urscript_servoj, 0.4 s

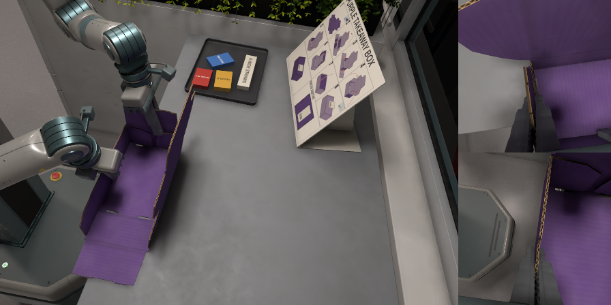R joints 1 15 -29 110 30 -91 -55, 394 -72 819, 1 34 -94, 100 -1 1, 2. L joints 15 7 -40 108 9 -106 42, 487 52 882, 18 0 -98, 0 -100 0, 5. Torso joints 920. Base. Camera 721 -516 1565, -4 61 -79, 99 16 7
servoj([0.0140, 0.2624, -0.5086, 1.9254, 0.5245, -1.5950, -0.9518]) # right
rq_move(250) # right
servoj([0.2632, 0.1270, -0.6979, 1.8818, 0.1561, -1.8572, 0.7345]) # left
rq_move(246) # left
set_torso([0.920])
set_base([0.000, 0.000, 0.0000])

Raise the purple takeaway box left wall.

servoj([0.0200, 0.2607, -0.5112, 1.9224, 0.5286, -1.6023, -0.9532]) # right
rq_move(255) # right
servoj([0.2209, 0.1358, -0.7118, 1.8949, 0.1403, -1.8336, 0.7455]) # left
rq_move(241) # left
set_base([0.000, 0.000, 0.0002])
